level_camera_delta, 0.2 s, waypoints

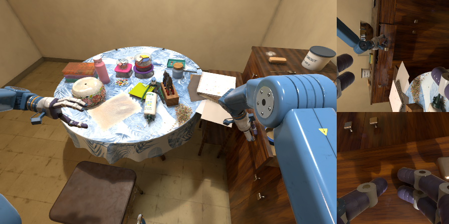R 379 608 403, 60 78 -17, 27 -1 96, 11, tips 0 -15 145, 12 14 147, -12 12 146. L -322 454 384, 95 28 -14, -28 96 -4, 91, tips 0 55 146, 12 -54 147, -12 -54 147. Head 9 47. Camera 1511, 0 74 67, 100 0 0

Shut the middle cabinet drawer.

R546501493499499498502t500499500i500500500m500505502 L501501500498499500499t500500500i500500500m500500500 E499500
